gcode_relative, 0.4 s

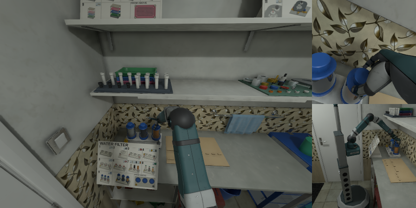R 728 -44 196, 16 28 -94, 87 -50 0, 38, tips 16 11 124, 15 83 126, 6 43 74. Base. Camera 27 149 847, 83 -23 -50, -27 -96 0

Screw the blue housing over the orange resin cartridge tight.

G91 G1 X-1.6 Y-4.8 Z0.2 A-4.2 B2.6 C5.5 S37.7
